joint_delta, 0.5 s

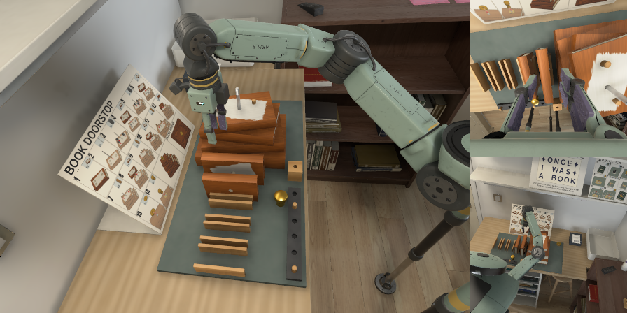R joints 29 113 -74 74 -70 110 38, 760 111 1067, 0 0 -100, 23 -97 0, 42. Torso joints 609. Base. Camera 424 522 1570, 37 -53 -76, -88 -47 -10

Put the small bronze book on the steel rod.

R478458470511464458440500 B500500500
